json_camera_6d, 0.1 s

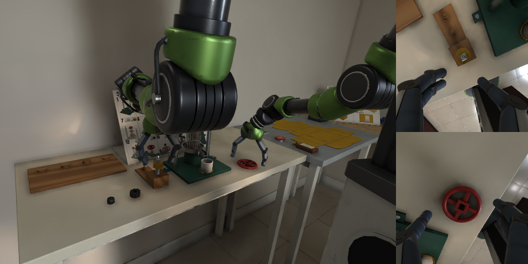R 209 107 958, -8 95 31, 90 20 -38, 113, tips 0 -66 146, 12 65 147, -12 65 147. L -123 84 709, -8 94 33, 99 4 13, 57, tips 0 38 146, 12 -36 147, -12 -37 147. Base. Camera 1242, 8 -95 -31
{"right": {"position": [0.209, 0.107, 0.958], "rotation": [0.423, -0.255, 0.869, 0.903, 0.200, -0.381], "gripper": 0.113, "thumb": [0.000, -0.066, 0.146], "index": [0.012, 0.065, 0.147], "middle": [-0.012, 0.065, 0.147]}, "left": {"position": [-0.123, 0.084, 0.709], "rotation": [-0.108, -0.336, 0.936, 0.991, 0.035, 0.127], "gripper": 0.057, "thumb": [0.000, 0.038, 0.146], "index": [0.012, -0.036, 0.147], "middle": [-0.012, -0.037, 0.147]}, "base": [0.000, 0.000, 0.000]}

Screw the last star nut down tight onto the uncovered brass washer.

{"right": {"position": [0.209, 0.107, 0.958], "rotation": [0.423, -0.255, 0.869, 0.903, 0.199, -0.381], "gripper": 0.114, "thumb": [0.000, -0.066, 0.145], "index": [0.012, 0.065, 0.146], "middle": [-0.012, 0.065, 0.146]}, "left": {"position": [-0.166, 0.132, 0.695], "rotation": [-0.124, -0.326, 0.937, 0.989, 0.033, 0.142], "gripper": 0.057, "thumb": [0.000, 0.037, 0.146], "index": [0.012, -0.036, 0.147], "middle": [-0.012, -0.036, 0.147]}, "base": [0.000, 0.000, 0.000]}
